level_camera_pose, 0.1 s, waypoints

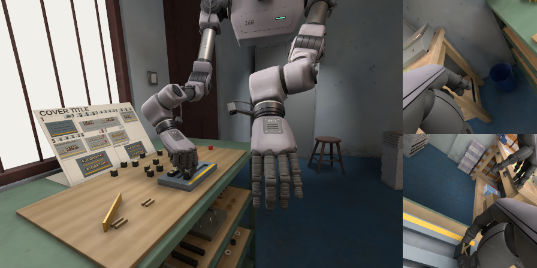R -59 236 551, 0 100 0, 73 0 -68, 6, tips 15 31 124, 22 60 125, 5 45 63, -12 43 56, -28 40 51. L 111 187 352, 0 100 0, 24 0 97, 96, tips 15 12 123, 26 -105 124, 5 -106 125, -16 -106 122, -40 -102 103. Base. Camera 292, -1 21 98, 100 5 0
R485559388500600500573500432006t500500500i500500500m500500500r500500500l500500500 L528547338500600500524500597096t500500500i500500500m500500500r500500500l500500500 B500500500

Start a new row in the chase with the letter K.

R485561387500600500573500432000t504514496i499487495m500499500
